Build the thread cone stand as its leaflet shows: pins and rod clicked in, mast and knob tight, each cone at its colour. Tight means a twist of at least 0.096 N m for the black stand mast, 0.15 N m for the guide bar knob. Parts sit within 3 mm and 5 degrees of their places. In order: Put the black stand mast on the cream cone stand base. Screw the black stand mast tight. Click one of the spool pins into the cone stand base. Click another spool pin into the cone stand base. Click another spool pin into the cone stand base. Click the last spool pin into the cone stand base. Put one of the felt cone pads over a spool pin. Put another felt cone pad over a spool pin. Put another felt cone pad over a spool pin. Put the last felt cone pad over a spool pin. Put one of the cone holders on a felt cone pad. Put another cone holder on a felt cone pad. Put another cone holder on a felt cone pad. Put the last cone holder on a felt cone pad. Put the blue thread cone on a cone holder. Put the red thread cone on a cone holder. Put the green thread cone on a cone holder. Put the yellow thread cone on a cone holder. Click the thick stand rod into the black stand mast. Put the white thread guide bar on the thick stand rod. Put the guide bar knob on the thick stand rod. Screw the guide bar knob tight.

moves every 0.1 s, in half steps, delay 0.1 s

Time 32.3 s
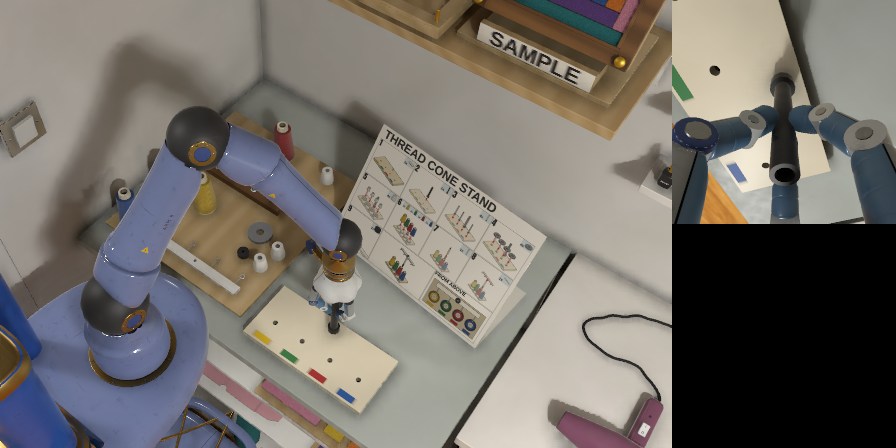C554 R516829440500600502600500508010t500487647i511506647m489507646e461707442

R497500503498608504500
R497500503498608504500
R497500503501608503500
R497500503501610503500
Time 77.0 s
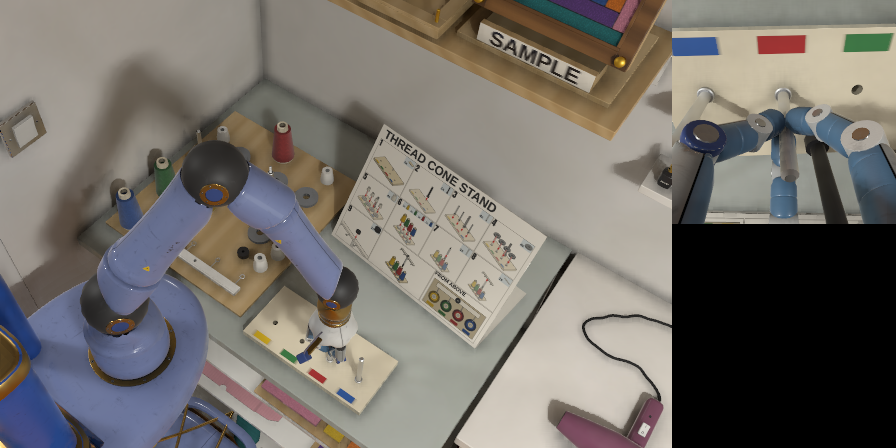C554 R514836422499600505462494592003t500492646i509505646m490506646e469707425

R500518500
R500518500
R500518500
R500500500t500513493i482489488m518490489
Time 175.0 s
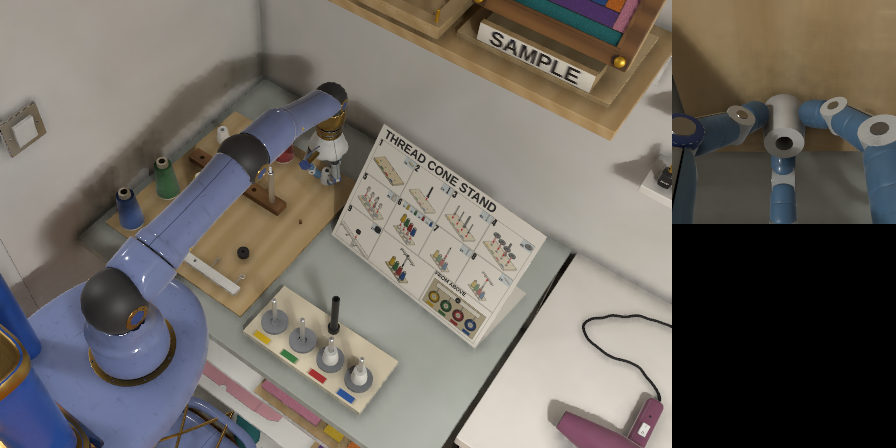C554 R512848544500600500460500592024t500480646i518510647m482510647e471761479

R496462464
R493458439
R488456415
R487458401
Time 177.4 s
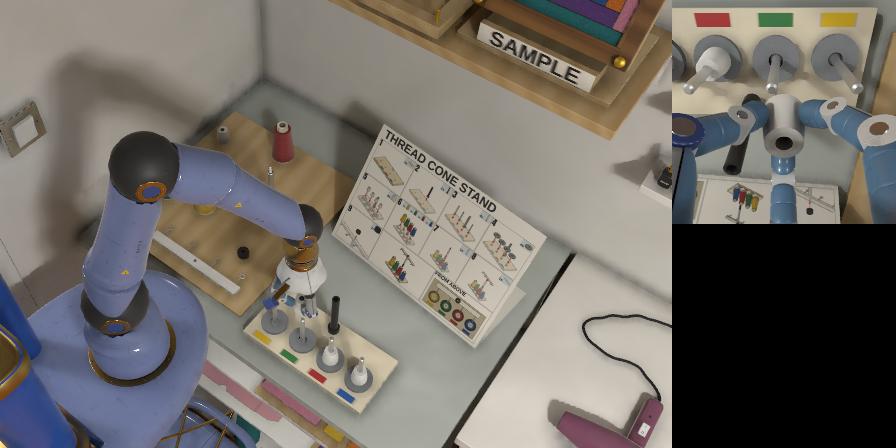C554 R499817436500600500460500592024t500480646i518510647m482510647e446695418

hold
hold
R501504492
R502510484502500501500
R502516484
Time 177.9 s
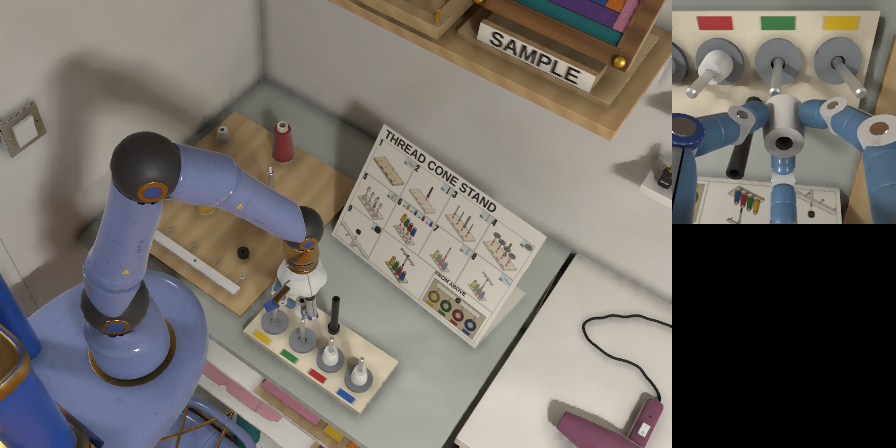C554 R499818435500600500460500592024t500480646i518510647m482510647e447695417

R501520487502500501500
R500522494
R502526496
R501540498
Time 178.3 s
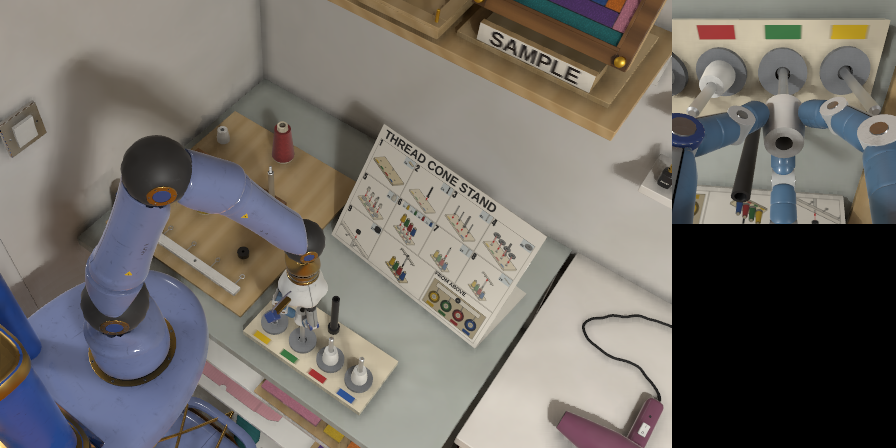C554 R499823433499600501460498592024t500480646i518510647m482510647e450696417

R502552501
R502560501
R500560500
R498554499
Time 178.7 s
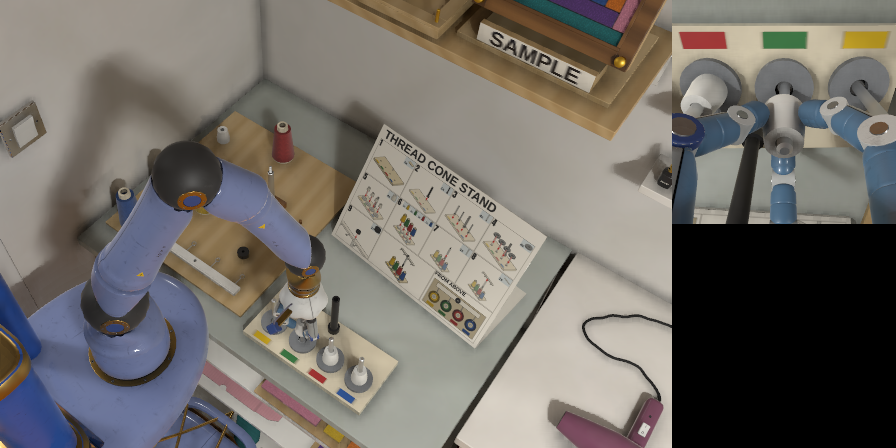C554 R500834433499600501460498592024t500480646i518510647m482510647e460701419

R500544500
R500532500
R500520500
R500510500
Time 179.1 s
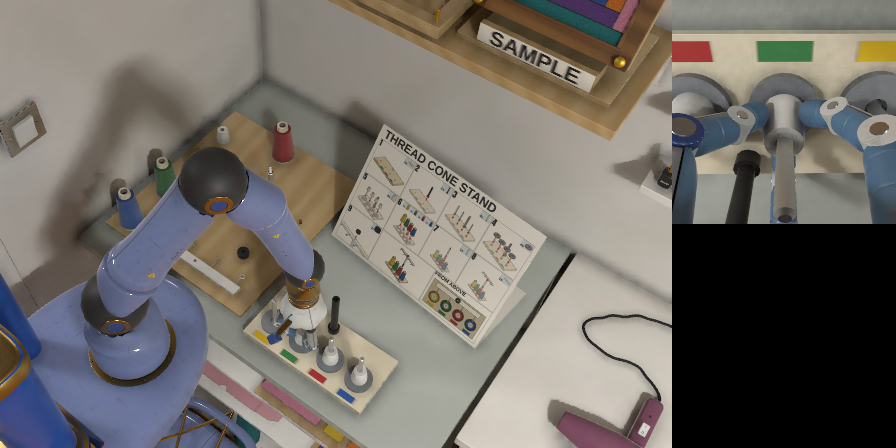C554 R499843433499600501460499592024t500480646i518510647m482510647e468706421

hold
hold
R500500500i484493493m515493493
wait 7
R500500500500496500500t500507497i489494495m511495495
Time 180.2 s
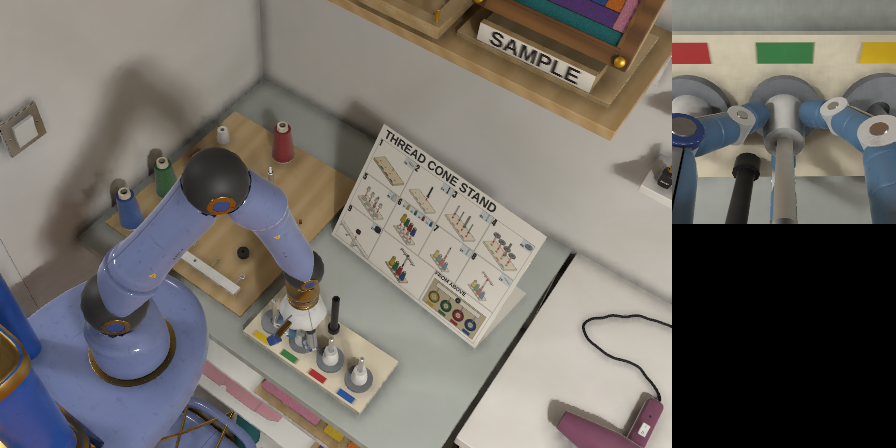C554 R499844433499600501460499592024t500480646i517510647m482510647e469706421

R500500500500492500500t500502499i497498499m503499499
R500500500500494500500t500499500i501500500m499500500
R500500500500496500500t500499500i501501500m499501500
R500500500500496500500t500498500i502501500m499501500
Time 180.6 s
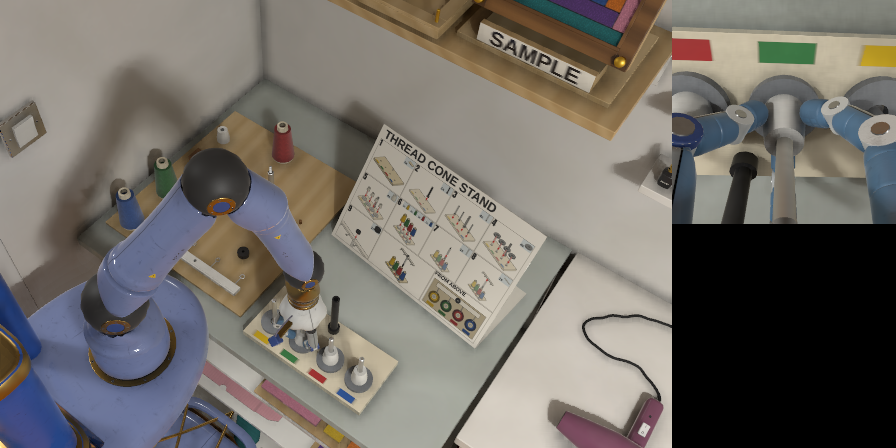C554 R499844433499600501457499590027t500479646i519511647m481510647e469706421

R500494500t500498500i502501500m498501500
R500476500t500494500i506504500m495504500
R500456500t500494500i506504499m494504499
R498432499t500495500
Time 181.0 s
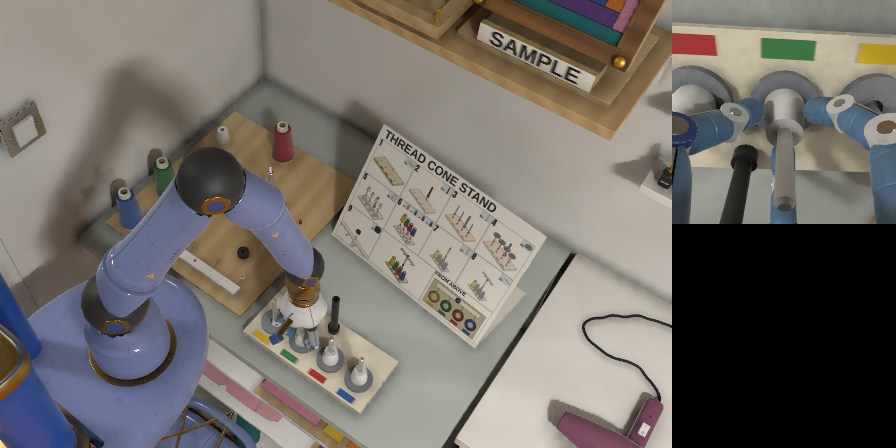C554 R500841433499600501455499589033t500476646i521512647m479512647e467705420

R500418500i502501500m498501500
R499424502i501500500
R496440509
R488458534502496501500
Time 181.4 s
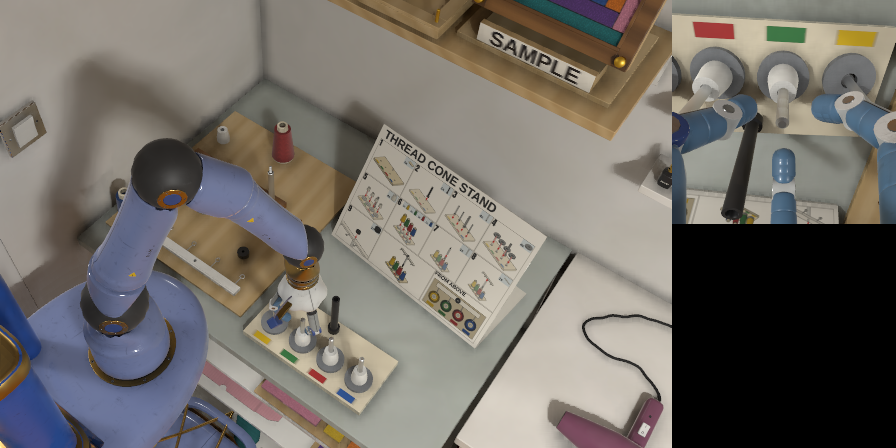C554 R499824433500600501455499590043t500471646i526515647m474515647e454698417

R477472562502494501500
R469482585502494501500
R464488598502494501500
R462492603502494501500
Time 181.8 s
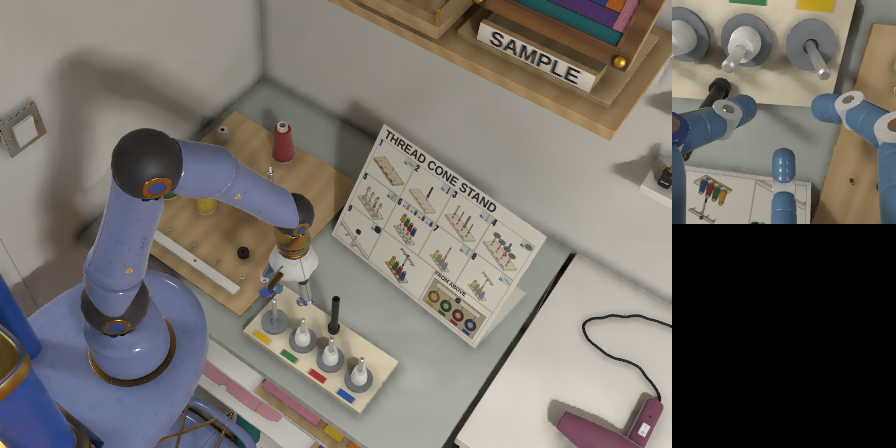C554 R495819445500600502452498588043t500471646i526515647m474515647e447695419

R462496603502494501500
R462500603502494501500
R462502603503492499500
R461502605504492500500
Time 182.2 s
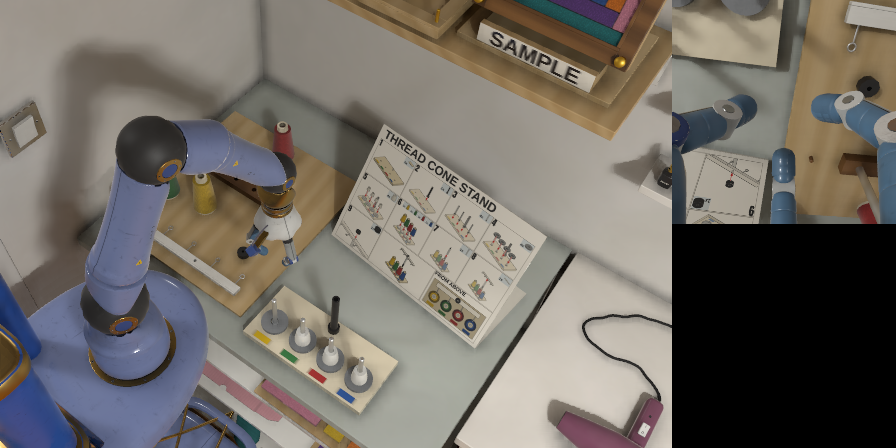C554 R487818467500600502448498586043t500471646i526515647m474515647e447696426

R460502602504494500500
R462504603502494501500
R462506603502494501500
R462508601504494500500
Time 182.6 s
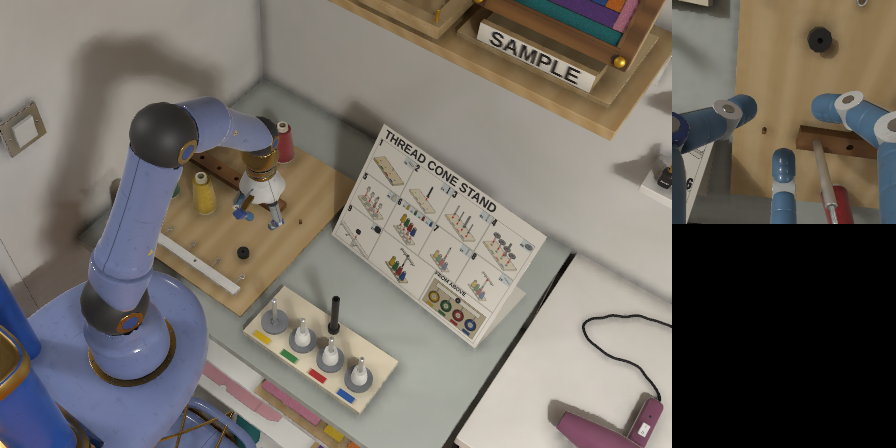C554 R477819493500600503443498582043t500471646i526515647m474515647e450700436

R462506601504492500500
R462506601503492499500
R462510601503494499500
R461510601504494500500
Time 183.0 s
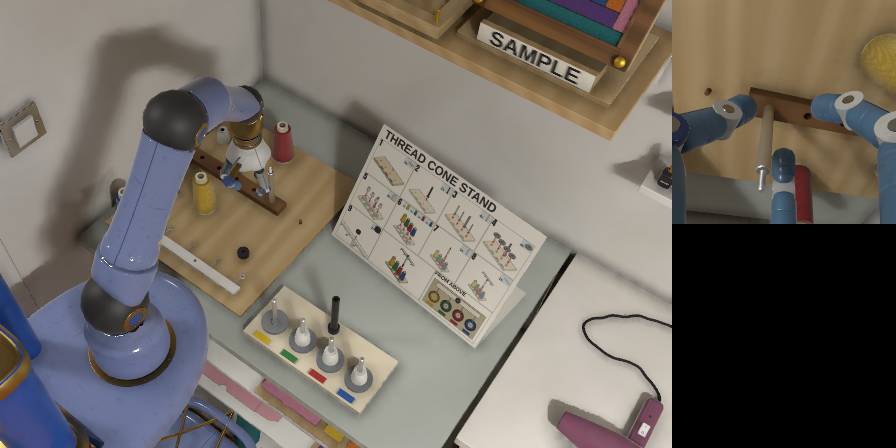C554 R469821515500600504439497579043t500471646i526515647m474515647e451706449

R462510601504494500500
R462512601503494499500
R462514601503494499500
R462514601503492497500
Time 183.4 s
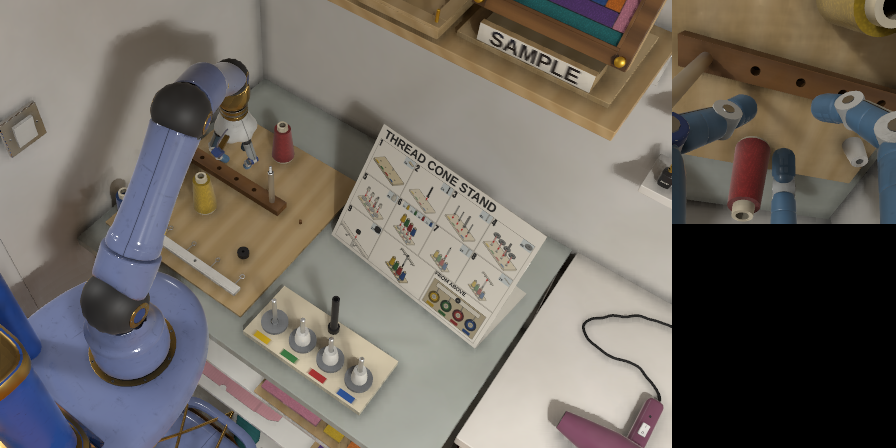C554 R461823537500600504436497576043t500471646i526515647m474515647e451716464

R463514599503492497500
R463516599504494500500
R465520600504494500500
R468522593504494500500
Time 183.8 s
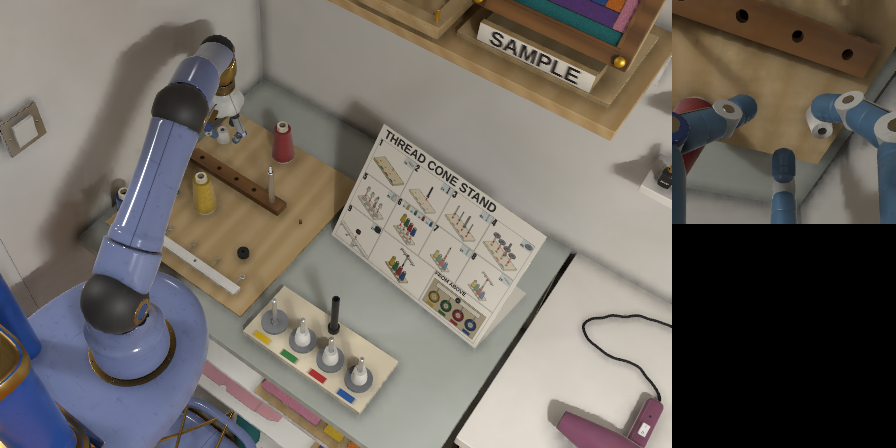C554 R452826559501600506432496573043t500471646i526515647m474515647e447730479

R471524581503494499500
R480524559503496499500
R489524537
R498514516503498499500
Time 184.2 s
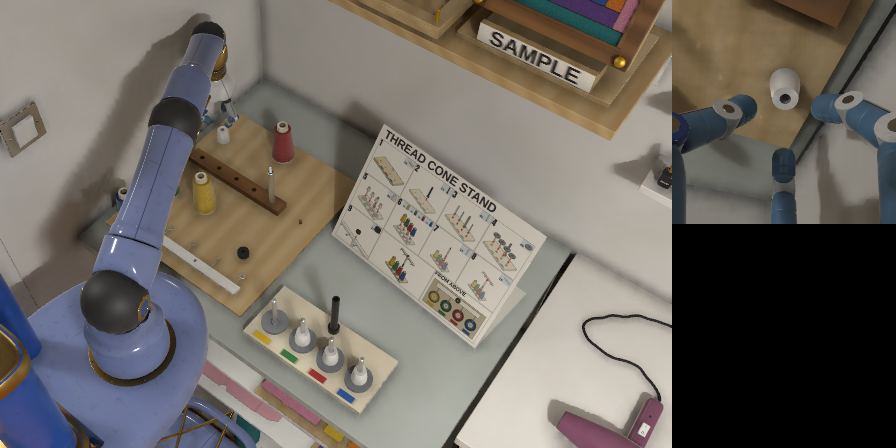C554 R446832575501600506429496570043t500471646i526515647m474515647e441751490

hold
R500498500503500499500
hold
hold
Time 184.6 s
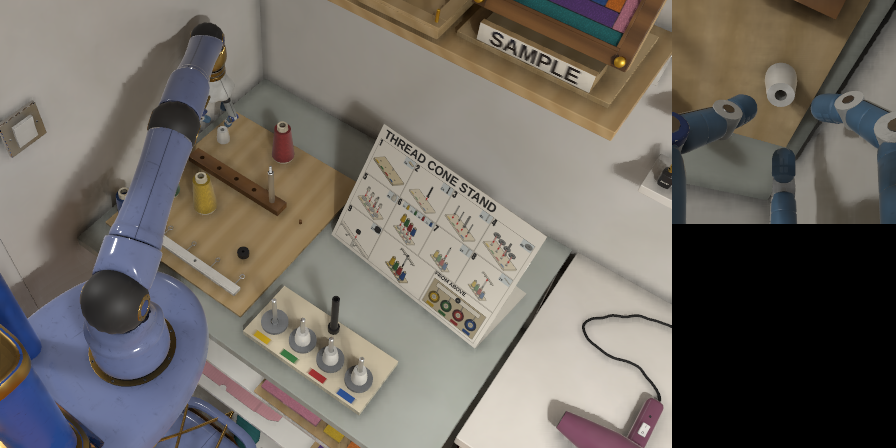C554 R446833576501600507429496570043t500471646i526515647m474515647e439754492

R504522500
R506544500
R504558500
R502558501
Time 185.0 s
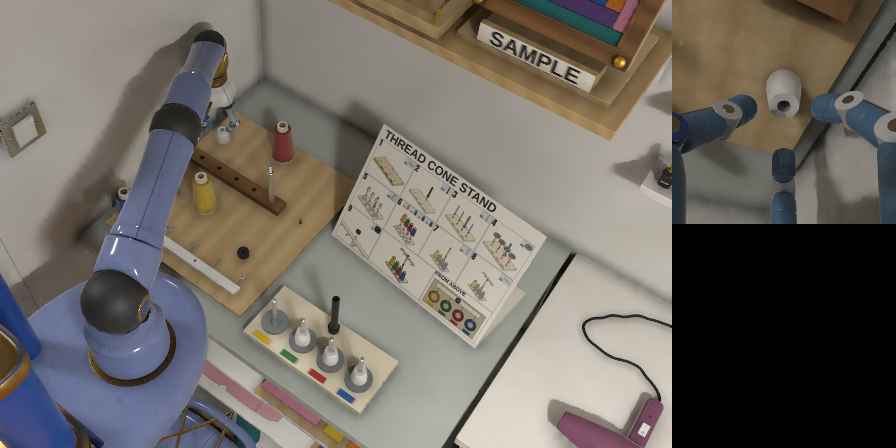C554 R447839576501600507429496570043t500471646i526515647m474515647e440756492

R500548500
R500532500
R500516500
hold
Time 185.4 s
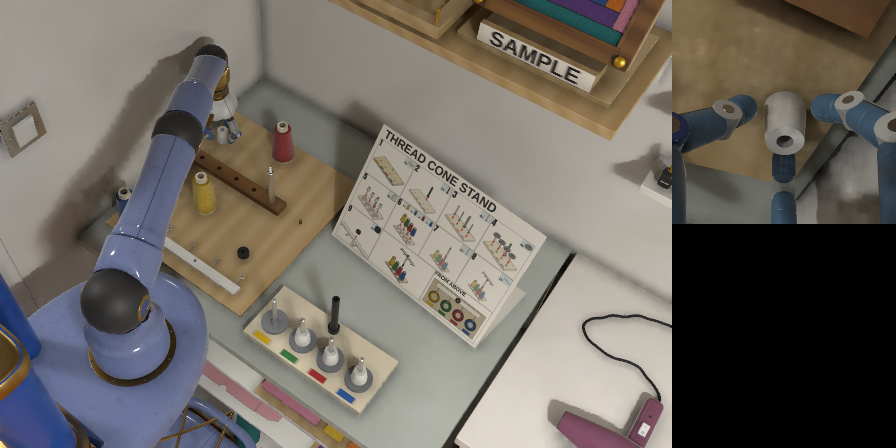C554 R447848576501600507429496570043t500471646i526515647m474515647e440762493

hold
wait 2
Rt500502500i497499500m503499500
Rt500505500i496498500m505497500
Ri496498500
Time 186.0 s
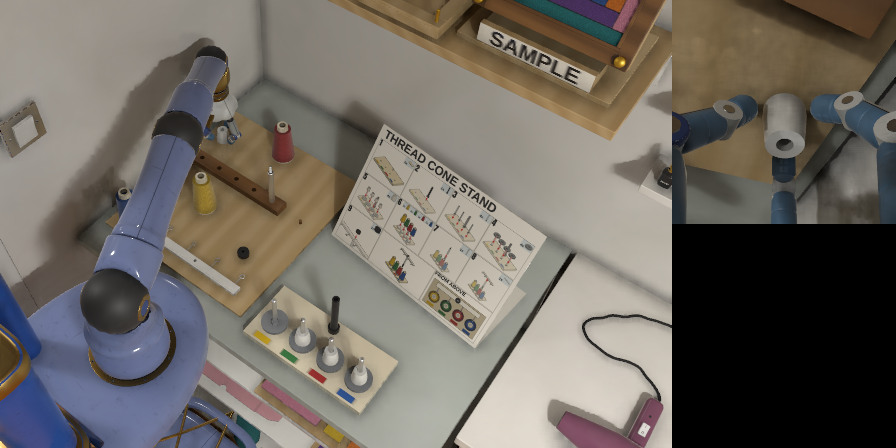C554 R447849576501600508429496570040t500472646i525514647m476514647e440762493

Rt500505500i496497500m505497500
Rt500505500i496497500m505497500
Rt500505500i496497500m505497500
Rt500505500i495498500m505497500
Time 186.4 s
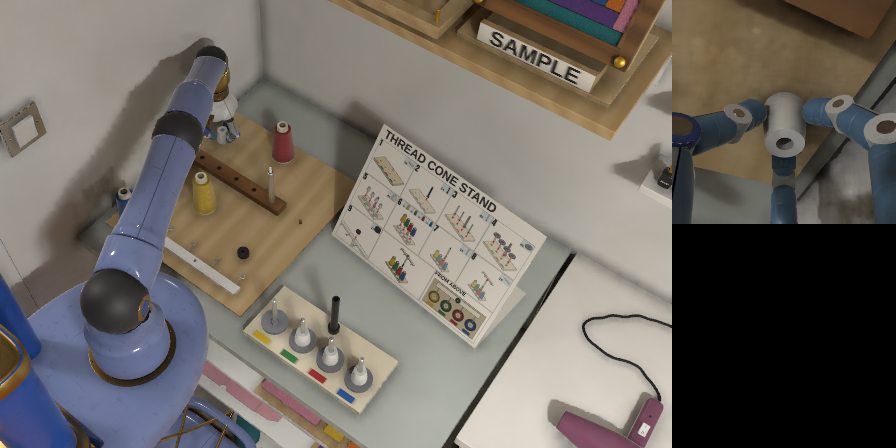C554 R447849576501600508429496570028t500478647i520511647m481511647e440762493

Rt500502499i497499498m503498498
Rt500505497i492496496m509495495
Rt500509495i487492493m514492492
Rt500511495i486492493
Rt500510496
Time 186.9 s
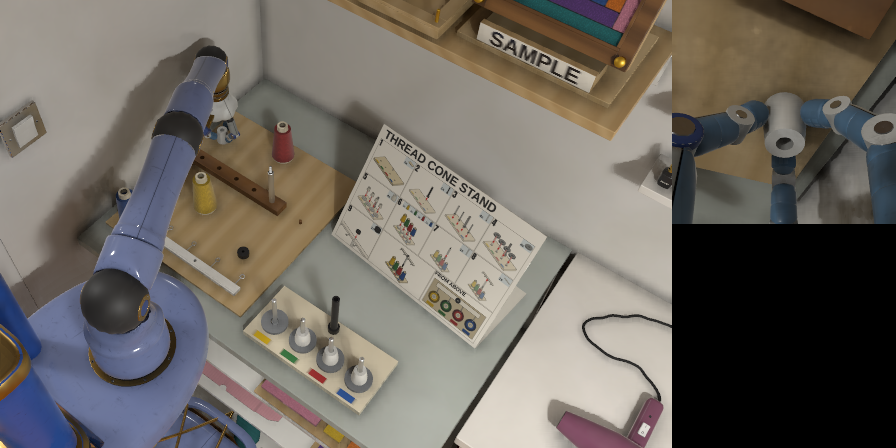C554 R447849576501600508429496570025t500480646i519510646m483510646e440762493

hold
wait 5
R501498498
R502486496
R505472489
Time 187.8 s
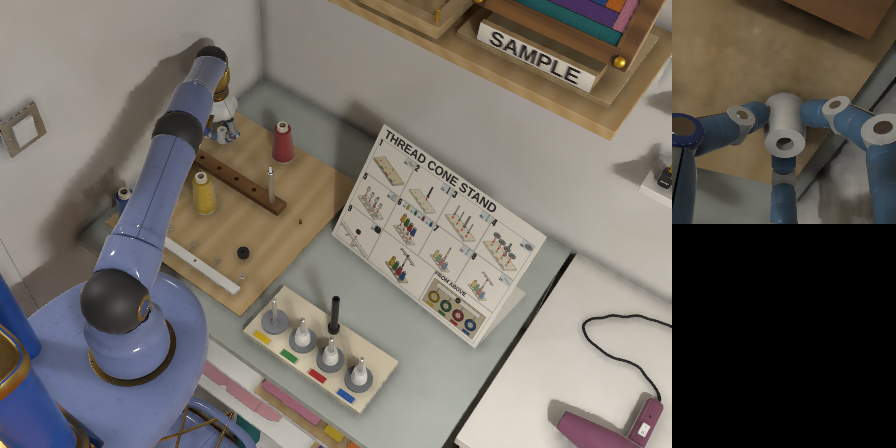C554 R447849576501600508429496570024t500480646i518510646m483510646e440762493

R510464465500502500500
R517462438499504502500
R524462417499506502500
R527464403500508500500
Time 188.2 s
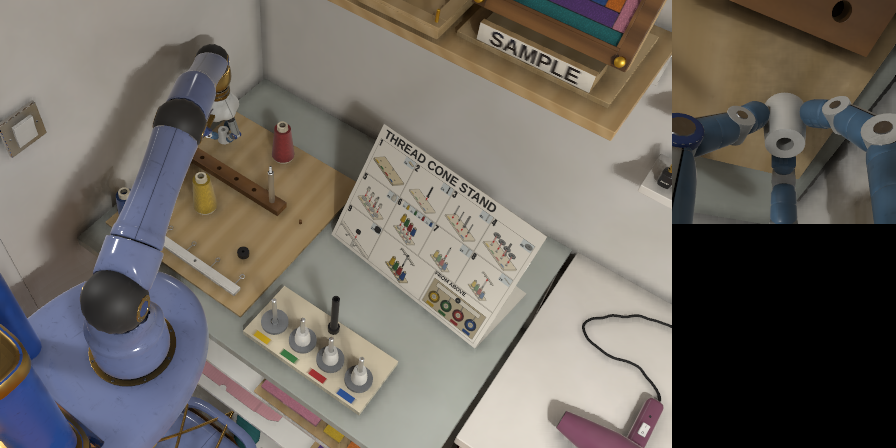C554 R449843571502600508429496571024t500480646i518510646m483510646e444748489

R529466397498508499500
R530468396497508501500
R531472398497508501500
R530472396497508501500
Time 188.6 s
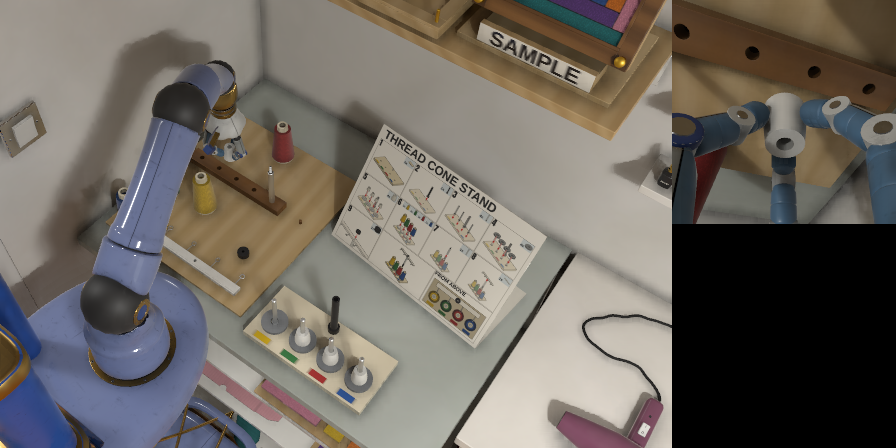C554 R455835547502600509434495575024t500480646i518510646m483510646e448726475

R530474396497506501500
R530474396497506501500
R532476396497508501500
R532476396497508501500
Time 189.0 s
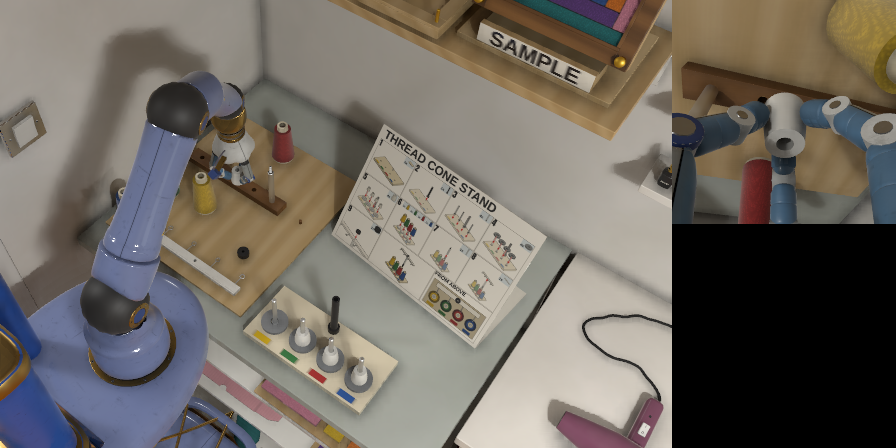C554 R462829524502600509438495579024t500480646i518510646m483510646e450712459

R532478396497508501500
R530478396497508501500
R530478396497506501500
R532480396497506501500
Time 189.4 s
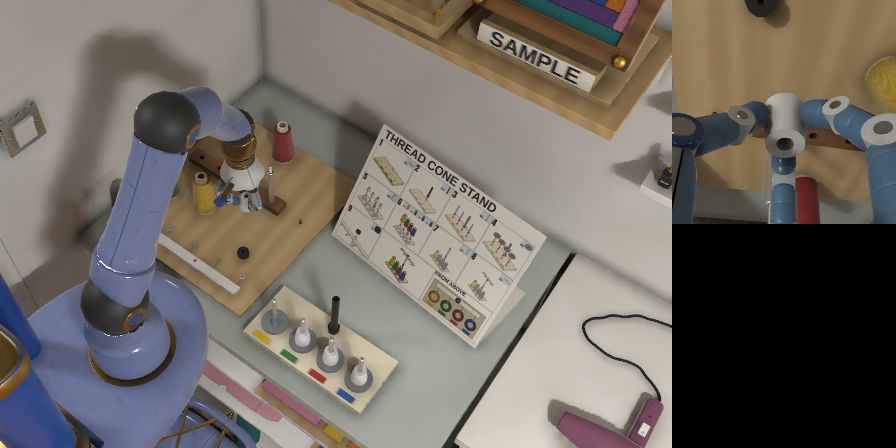C554 R468825504502600508443495582024t500480646i518510646m483510646e449702444

R533482395498508499500
R533482395498508499500
R531482394497508501500
R533484395497506501500
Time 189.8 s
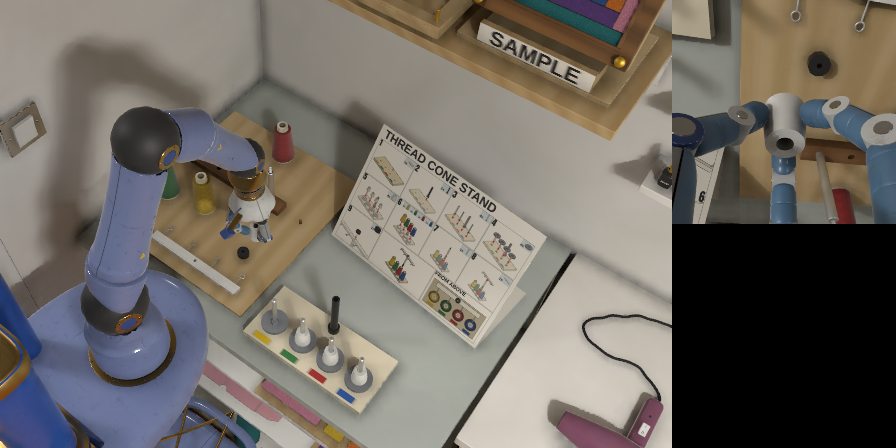C554 R475820479503600508448495585024t500480646i518510646m483510646e444696429

R532486396498506499500
R530488400498508499500
R525494417497506501500
R520500437497504501500
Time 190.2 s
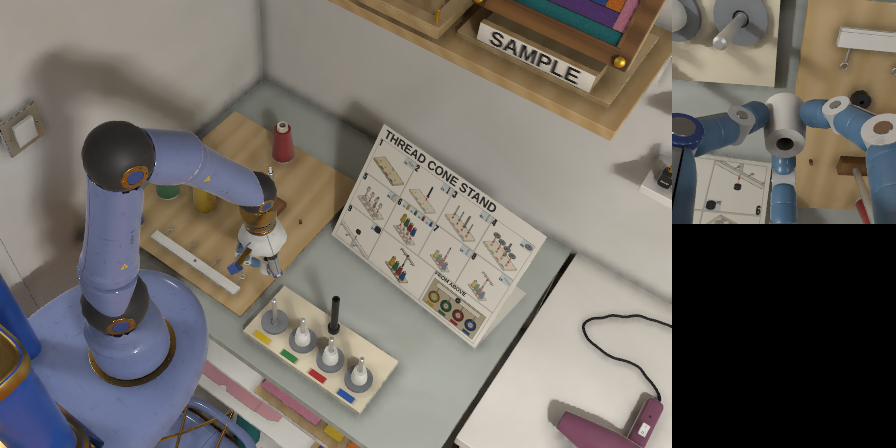C554 R482817456504600508453495588024t500480646i518510646m483510646e437693420

R514504460
R507506477498502499500
hold
hold
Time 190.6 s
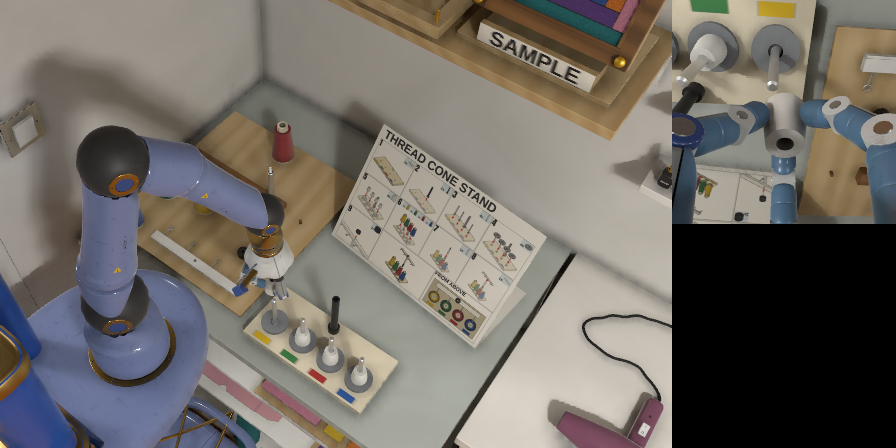C554 R484818447503600507455495589024t500480646i518510646m483510646e436693418

hold
R503506493498500499500
R504514484497500501500
R503520486497500501500
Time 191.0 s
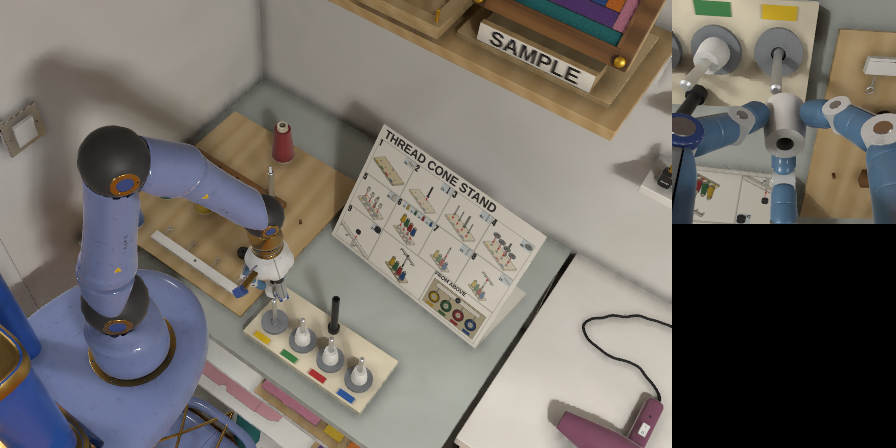C554 R485818446504600506455496589024t500480646i518510646m483510646e437693418

R501526492
R500536496
R501546498
R500558500
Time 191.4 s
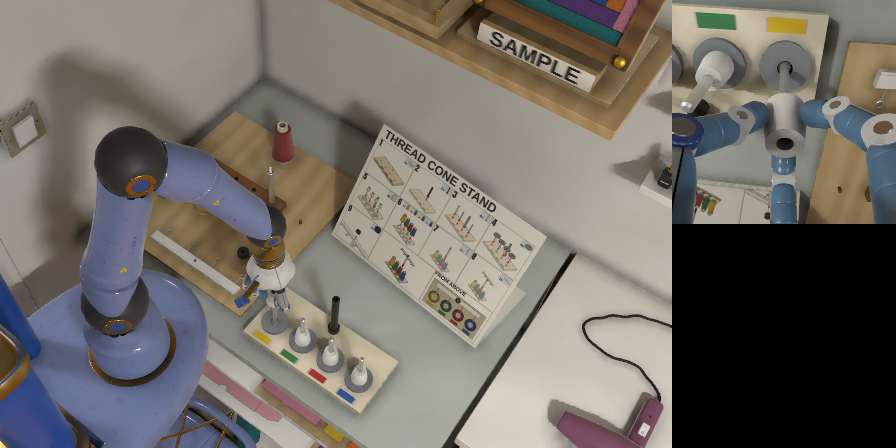C554 R485824444503600505455497589024t500480646i518510646m483510646e443694419

R500566500
R500562500
R500554500
R500538500
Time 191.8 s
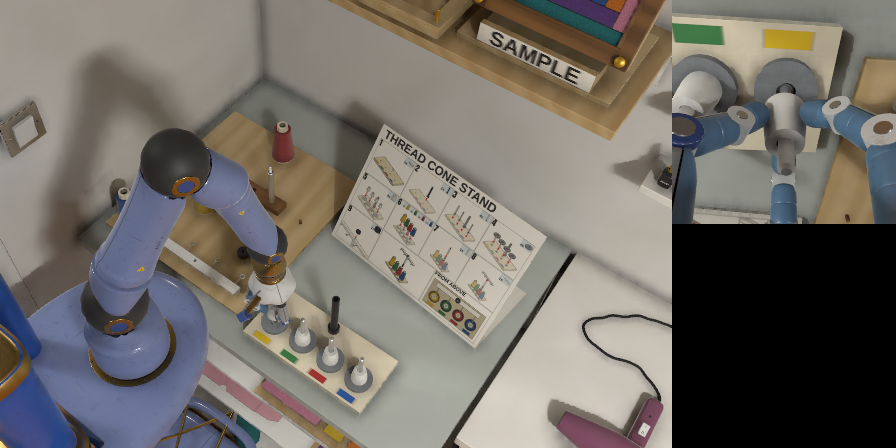C554 R485838444503600505455497589024t500480646i518510646m483510646e457700424

R500524500
R500512500
hold
hold
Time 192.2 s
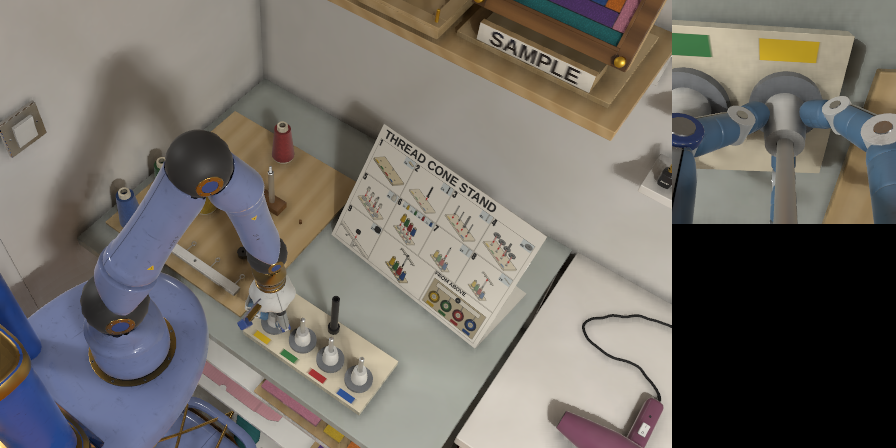C554 R485844444503600505455497589024t500480646i518510646m483509646e463703427

R500500500
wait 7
R500500500500496500500t500507497i491495496m510496496
R500500500500492500500t500502499i497498499m503499499
R500500500500494500500t500499500i501500500m499500500
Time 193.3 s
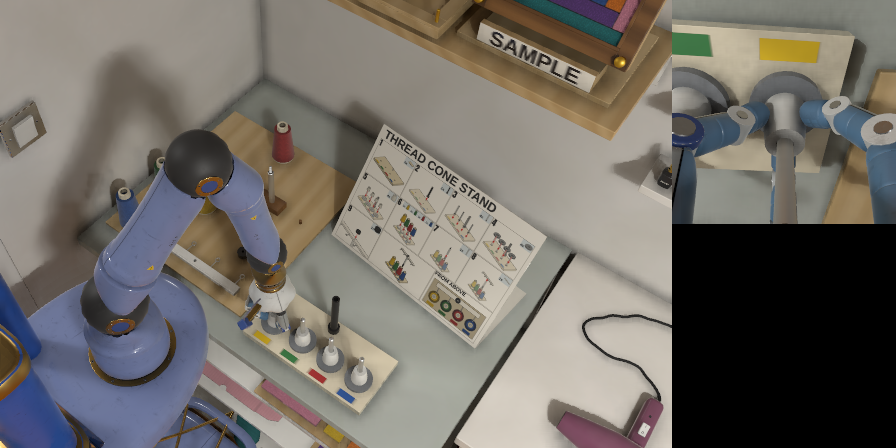C554 R485844444503600505454497589024t500480646i518510646m483510646e463703427

R500500500500496500500t500499500i501501500m499500500
R500500500500496500500t500498500i501501500m499501500
R500494500t500498500i502501500m498501500
R500476500t500493500i506503500m493504500
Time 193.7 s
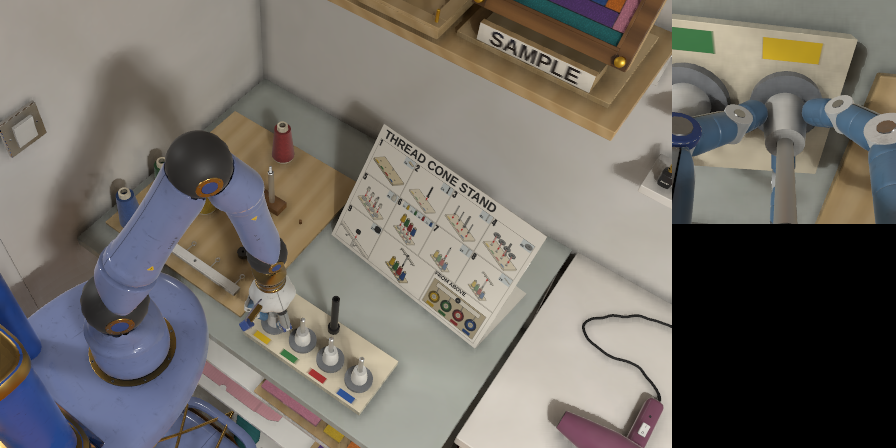C554 R485844444503600505450497587028t500478646i520512646m481510647e463703426

R500454500t500488500i510506500m489507500
R500430500t500489500m490506500
R498414499i506504500
R495422502m497502500
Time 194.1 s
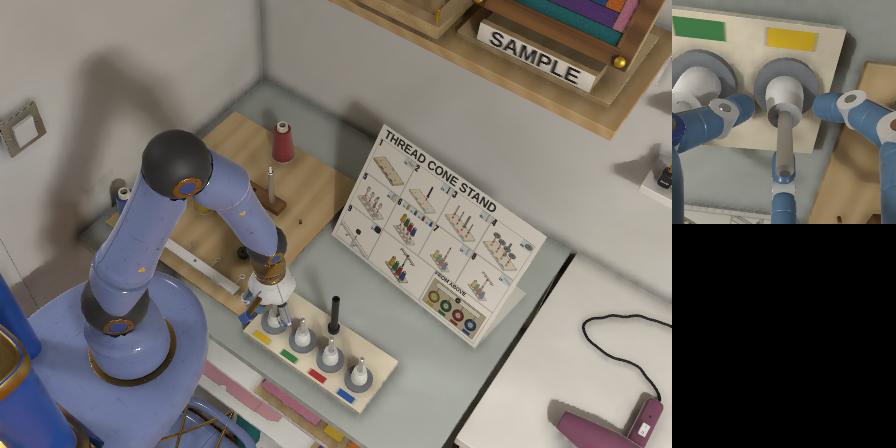C554 R485837444503600505450497587046t500469646i527515646m474515647e454698421

R490438509499498502500
R471452529
R445460549499496502500
R425470560499496502500
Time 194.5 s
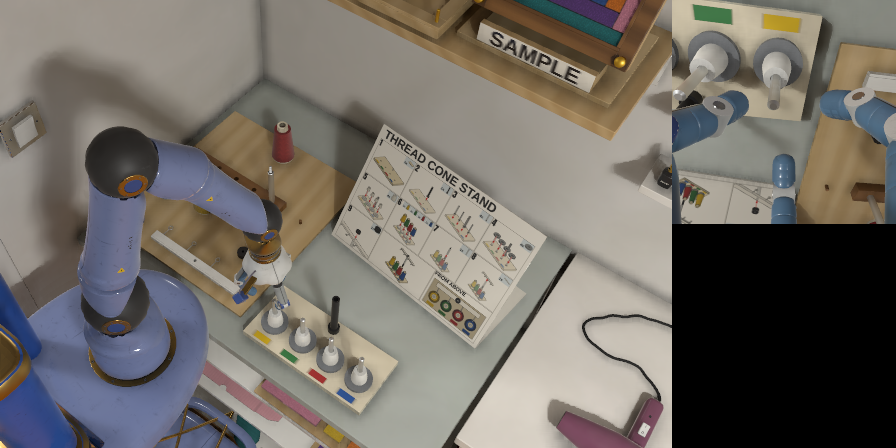C554 R482820446503600505449497586055t500465646i531518646m469518647e437693418

R418476568499496502500
R415482571498496504500
R412486572498496504500
R412490572499494502500
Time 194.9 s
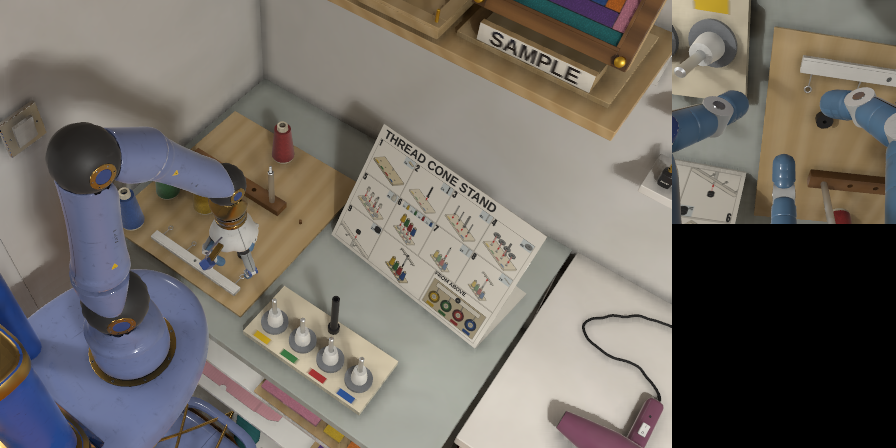C554 R465814460503600503447499585055t500465646i531518646m469518647e426692418

R413492570501494503500
R411494569500496504500
R410494571500496504500
R410496571501496503500
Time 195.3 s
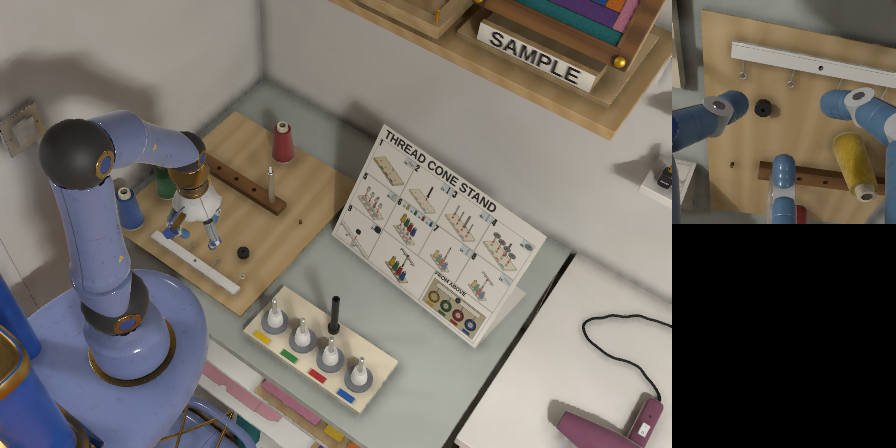C554 R446812475502600502444500583055t500465646i531518646m469518647e424692420

R410498571501496503500
R408500570498494504500
R409502568
R409506568501496503500
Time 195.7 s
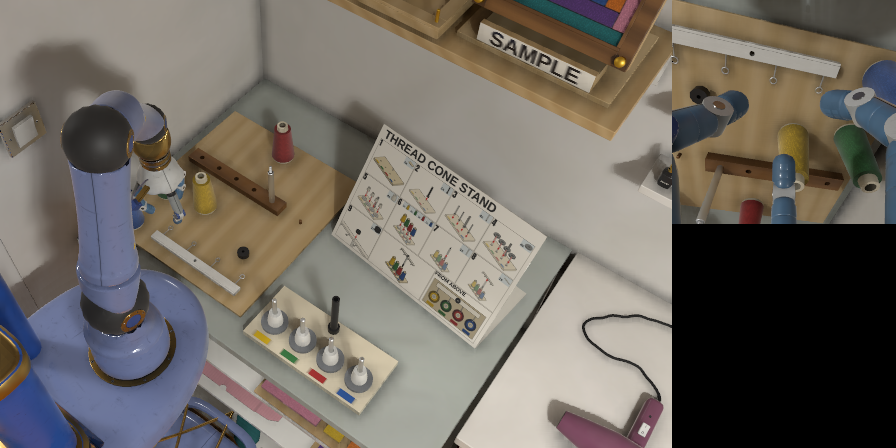C554 R427811490502600501441501581055t500465646i531518646m469518647e430694429

R410508567501496503500
R416510563500496504500
R425514556501496503500
R445518540501496503500
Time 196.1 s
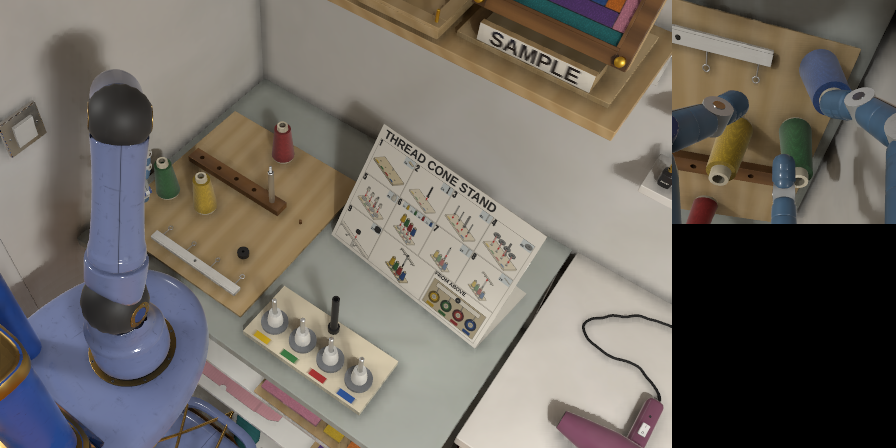C554 R408813504501600500439501579055t500465646i531518646m469518647e433699446

R464520524
R485514511
hold
R500500500500500500500
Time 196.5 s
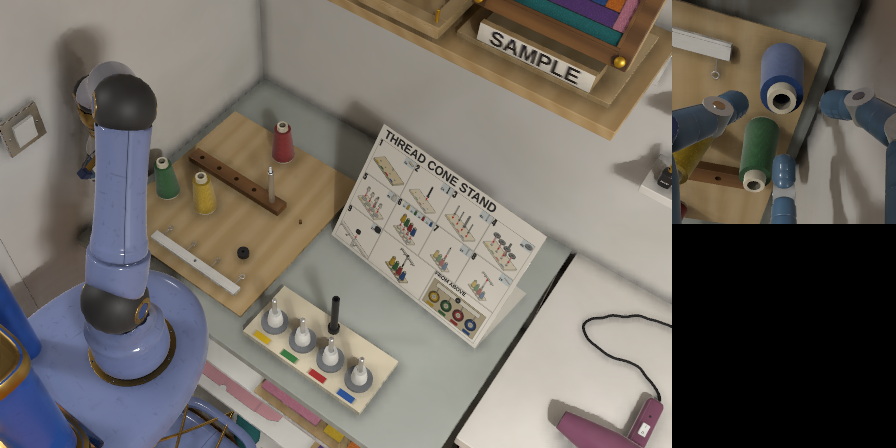C554 R400816510500600500437500578055t500465646i531518646m469518647e432704454

hold
hold
R503516499
R505534498
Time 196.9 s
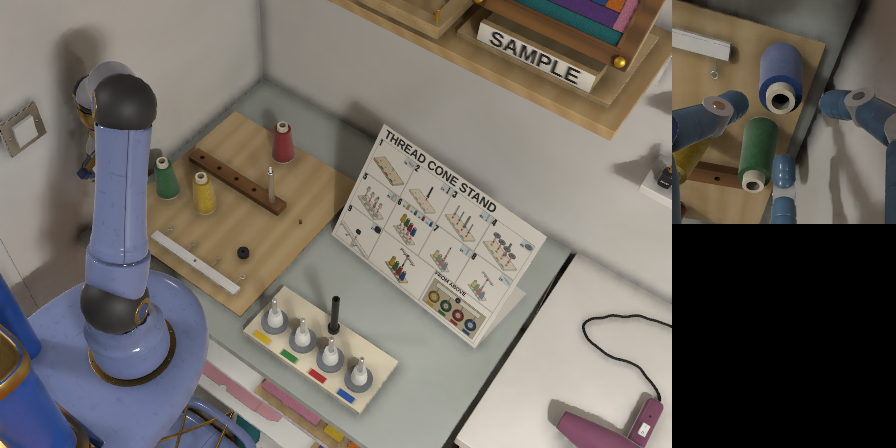C554 R400816510500600500437501578055t500465646i531518646m469518647e432704455

R504550500
R501560498502500501500
R500554500
R500542500
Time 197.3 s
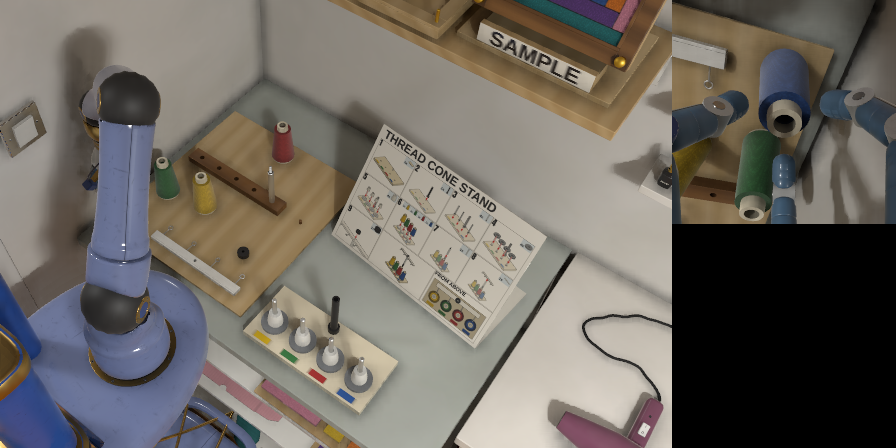C554 R400827509500600500437500578055t500465646i531518646m469518647e432707460

R501532498
R501524498
R500512500
hold
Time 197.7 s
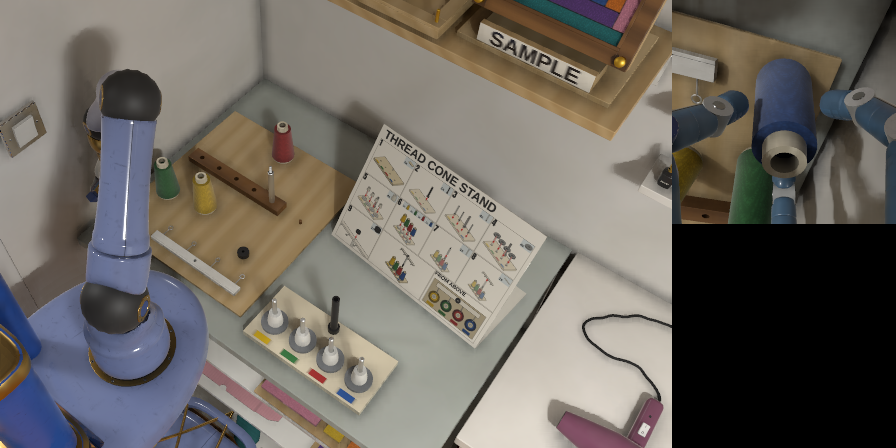C554 R400834509500600500437500578055t500465646i531518646m469518647e431711465

R500500500
hold
Rt500502500i498499500m503498500
Rt500504500i496498500m505497500
hold
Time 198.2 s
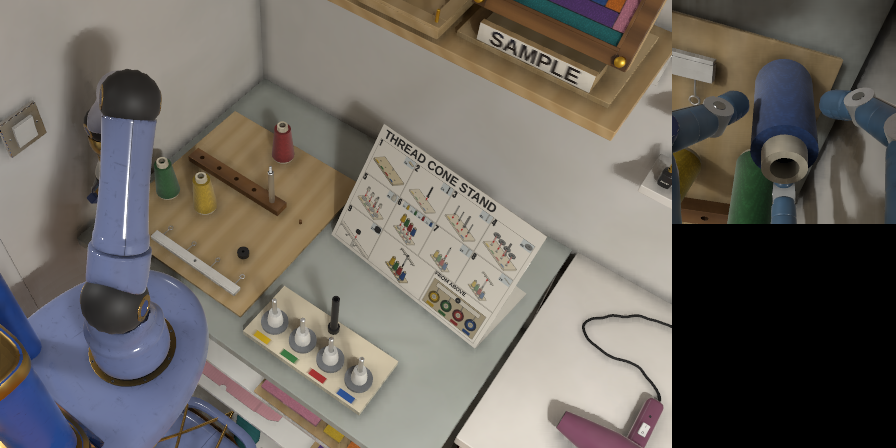C554 R400835509500600500437500578053t500466646i530518646m470517647e431711465

R501500498t500504500i496498500m505497500
Rt500504500i496497500m505497500
Rt500504501i496497500m505497500
Rt500504500i496497500m501500499
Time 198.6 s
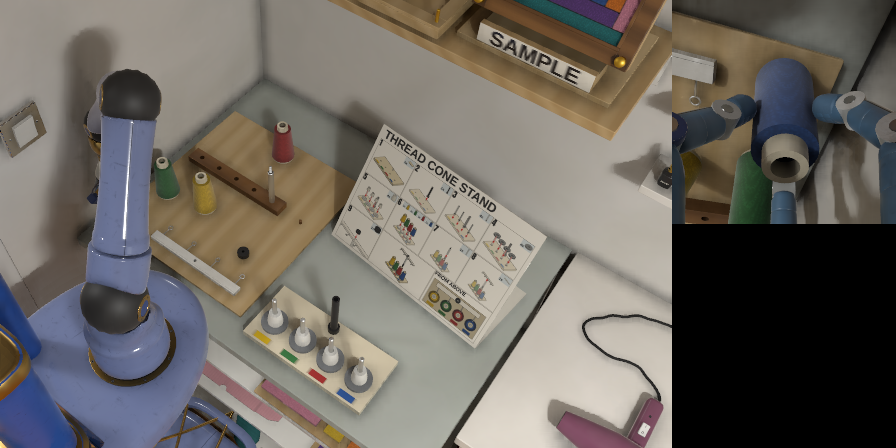C554 R400835509500600500437500578042t500471647i526515647m476514647e431711465

Rt500502499i497498499m504498498
Rt500505498i492496497m509495496
Rt500506497i491495496m510494496
R500496500t500507497i491495496m511494496
R501484498t500508497i490494496m511493496
R507470494t500509497i489494495m513493495
R525462482500502500500m512493495
